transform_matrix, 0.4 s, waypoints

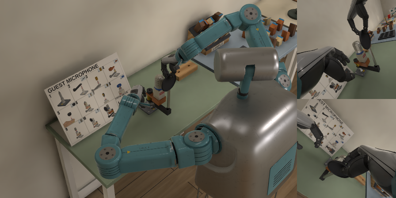R 494 -49 288, -1 0 -100, 100 0 -1, 4, tips 15 36 124, 24 55 125, 6 55 125. L 507 98 222, 9 -45 -89, -75 56 -36, 37, tips 15 -20 125, 24 -73 125, 6 -73 125. Base. Camera -414 932 1379, 54 -50 -68, -69 -73 0
right matrix: -0.001 1.000 -0.008 0.494 1.000 0.001 -0.003 -0.049 -0.003 -0.008 -1.000 0.288; gripper: 0.004; thumb: 0.015 0.036 0.124; index: 0.024 0.055 0.125; middle: 0.006 0.055 0.125
left matrix: -0.654 -0.751 0.094 0.507 -0.702 0.556 -0.446 0.098 0.282 -0.357 -0.890 0.222; gripper: 0.037; thumb: 0.015 -0.020 0.125; index: 0.024 -0.073 0.125; middle: 0.006 -0.073 0.125
base: 0.000 0.000 0.000

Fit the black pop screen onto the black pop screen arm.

right matrix: -0.003 1.000 -0.008 0.494 1.000 0.003 -0.001 -0.049 -0.001 -0.008 -1.000 0.283; gripper: 0.000; thumb: 0.016 0.045 0.121; index: 0.023 0.050 0.123; middle: 0.006 0.052 0.123
left matrix: -0.654 -0.750 0.094 0.507 -0.702 0.556 -0.446 0.098 0.282 -0.358 -0.890 0.223; index: 0.023 -0.072 0.125
